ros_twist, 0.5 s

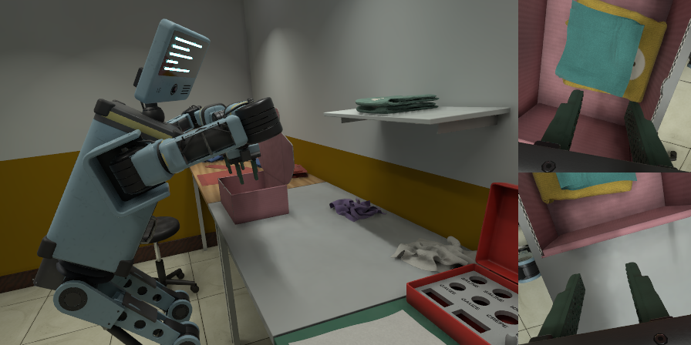R 417 -24 174, 13 6 -99, 99 -3 13, 43. L 416 168 172, 14 -4 -99, -99 0 -14, 43. Base. Camera 152 -1118 466, 26 94 -24, 95 -29 -10

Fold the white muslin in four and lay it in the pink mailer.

right_twist: {linear: {x: 0.000, y: 0.000, z: 0.000}, angular: {x: 0.00, y: 0.00, z: 0.00}}
right_gripper: {position: 0.043}
left_twist: {linear: {x: 0.000, y: 0.000, z: 0.000}, angular: {x: 0.00, y: 0.00, z: 0.00}}
left_gripper: {position: 0.043}
cmd_vel: {linear: {x: 0.005, y: -0.024}, angular: {z: -0.017}}
